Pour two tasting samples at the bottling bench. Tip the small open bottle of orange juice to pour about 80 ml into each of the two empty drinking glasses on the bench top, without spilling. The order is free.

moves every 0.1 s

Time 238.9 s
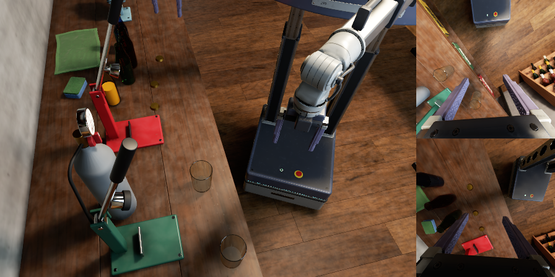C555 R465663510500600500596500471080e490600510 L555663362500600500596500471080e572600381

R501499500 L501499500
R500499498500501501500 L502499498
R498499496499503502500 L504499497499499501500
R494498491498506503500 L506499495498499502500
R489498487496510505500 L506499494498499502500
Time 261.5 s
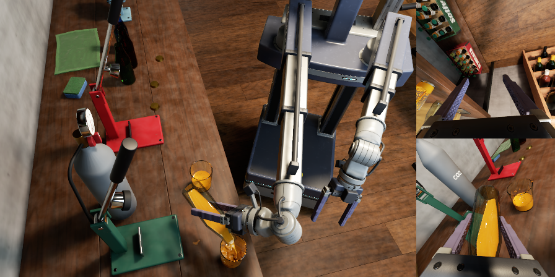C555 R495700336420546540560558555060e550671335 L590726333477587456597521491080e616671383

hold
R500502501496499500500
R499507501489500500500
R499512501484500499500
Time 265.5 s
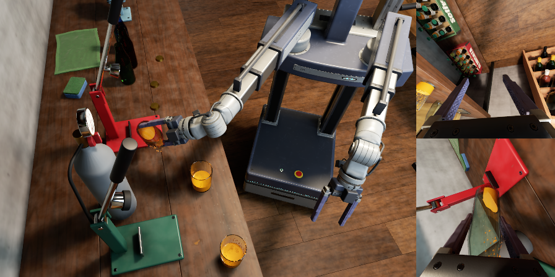C555 R448699400412543518530582451060e518671407 L590726333477587456597521491080e616671383

R479497555486509504500
R479498555486509503500
R478499554485510503500
R476500553485510502500
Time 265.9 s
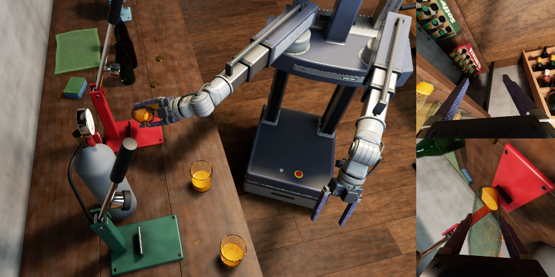C555 R440699420412543520520571433060e512671424 L590726333477587456597521491080e616671383

R475502551484509502500
R473504550484509501500
R472505546484509500500
R471507543483509499500
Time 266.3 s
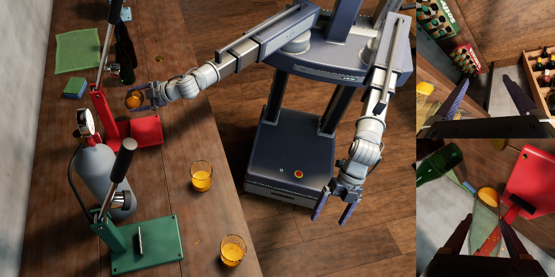C555 R431700436414546521512558419060e504671440 L590726333477587456597521491080e616671383

R470509539483509499500
R469510537482509498500
R468511533482510497500
R468513531482510496500
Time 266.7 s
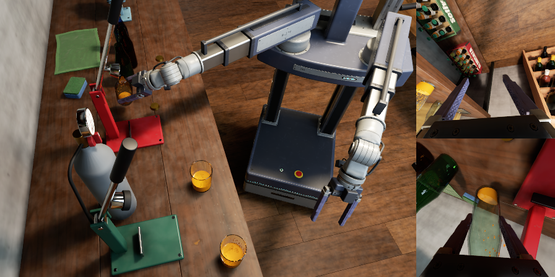C555 R417705452418554519501534406060e492671452 L590726333477587456597521491080e616671383

R469514527482509495500
R471514524483508494500
R473514522483508494500
R476514518485508493500
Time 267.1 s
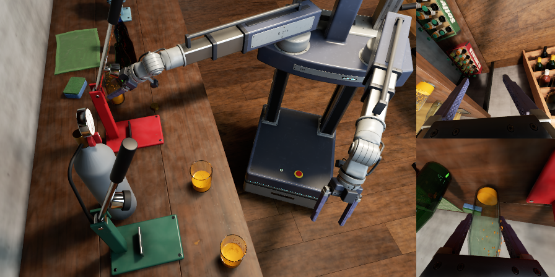C555 R406712461424564514492512401060e478671462 L590726333477587456597521491080e616671383

R480513514487506493500
R484512510490505493500
R490509507493503494500
R494507504496502495500
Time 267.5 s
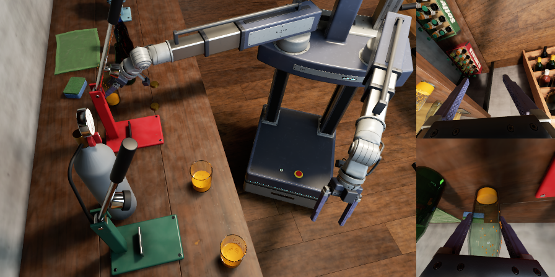C555 R400716465430571510487501401060e467671467 L590726333477587456597521491080e616671383

hold
hold
R502498500500500500500
hold
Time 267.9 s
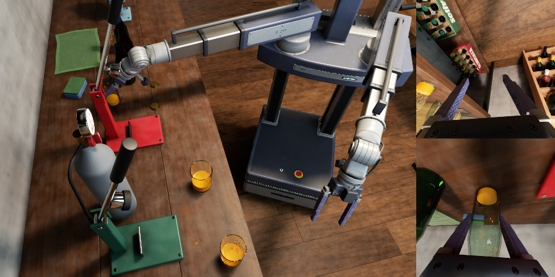C555 R400717465432573510486500401060e466671468 L590726333477587456597521491080e616671383

hold
hold
R501499500500500500520
hold
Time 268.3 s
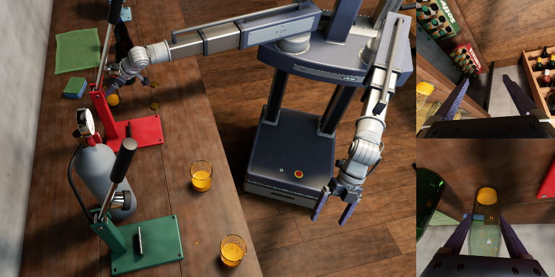C555 R400717465432573509486500401060e466671468 L590726333477587456597521491080e616671383

hold
hold
hold
hold
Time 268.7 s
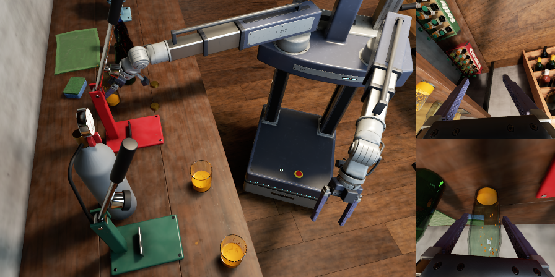C555 R400717465432573509486500401080e466671468 L590726333477587456597521491080e616671383

hold
hold
R502499499
hold
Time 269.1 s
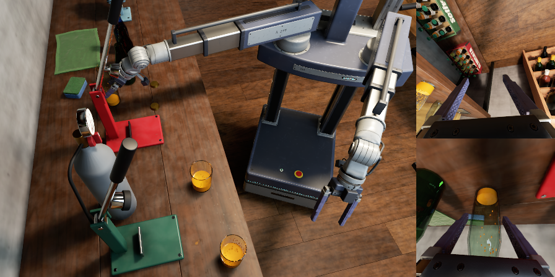C555 R400717465432573509486500401080e466671468 L590726333477587456597521491080e616671383

R503499500
R506499500
R512499499
R521498497
